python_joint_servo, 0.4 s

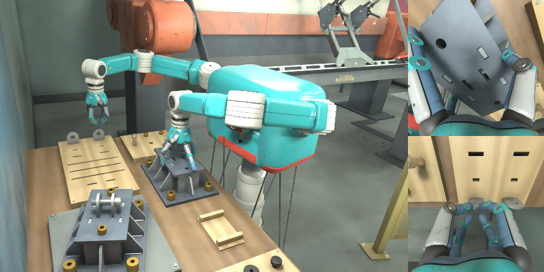R joints 76 72 -64 87 -86 93 -95, 511 -398 91, 0 0 -100, 58 -81 0, 19, tips 0 -16 123, 16 0 123, 0 16 123, -16 0 123. L joints 105 23 -87 100 -80 77 93, 368 -20 60, 4 3 -100, 100 -3 4, 102, tips 0 59 123, 98 0 106, 0 -56 123, -101 0 104. Torso joints 401. Base. Camera 903 790 616, -56 -71 -43, -80 59 7
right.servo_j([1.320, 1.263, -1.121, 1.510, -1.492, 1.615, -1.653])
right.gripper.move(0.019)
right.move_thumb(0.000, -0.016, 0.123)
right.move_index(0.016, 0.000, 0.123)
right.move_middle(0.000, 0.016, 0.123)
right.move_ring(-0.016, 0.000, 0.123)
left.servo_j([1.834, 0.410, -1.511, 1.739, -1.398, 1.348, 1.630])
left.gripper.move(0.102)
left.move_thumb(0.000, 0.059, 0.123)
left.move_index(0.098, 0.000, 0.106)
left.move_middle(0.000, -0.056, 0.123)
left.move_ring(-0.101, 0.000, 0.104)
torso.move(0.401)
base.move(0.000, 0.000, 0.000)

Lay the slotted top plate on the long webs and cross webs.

right.gripper.move(0.026)
right.move_thumb(0.000, -0.020, 0.123)
right.move_index(0.020, 0.000, 0.123)
right.move_middle(0.000, 0.020, 0.123)
right.move_ring(-0.020, 0.000, 0.123)
left.servo_j([1.831, 0.405, -1.517, 1.736, -1.403, 1.349, 1.630])
left.gripper.move(0.107)
left.move_thumb(0.000, 0.063, 0.123)
left.move_middle(0.000, -0.059, 0.123)
